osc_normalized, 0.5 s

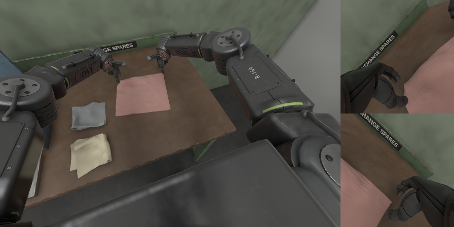R 712 -184 50, -5 0 -100, 99 -9 -5, 41, tips 12 13 105, 20 66 106, 5 66 105, -9 34 56, -18 33 50. L 716 61 54, -5 1 -100, -99 9 5, 41, tips 13 -13 104, 20 -66 105, 5 -66 105, -8 -34 55, -18 -33 50. Base. Head -20 58. Camera 120 -24 545, 49 -18 -85, -34 -94 0

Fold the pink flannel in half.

[-0.136, 0.064, 0.011, 0.011, -0.018, -0.035, -0.02, 0.000, 0.000, 0.000, 0.000, 0.000, 0.000, 0.000, 0.000, 0.000, 0.000, 0.000, 0.000, 0.000, 0.000, 0.000, -0.096, 0.002, 0.008, 0.006, -0.023, -0.036, -0.02, 0.000, 0.000, 0.000, 0.000, 0.000, 0.000, 0.000, 0.000, 0.000, 0.000, 0.000, 0.000, 0.000, 0.000, 0.000, 0.000, 0.000, 0.000, 0.000, 0.000]
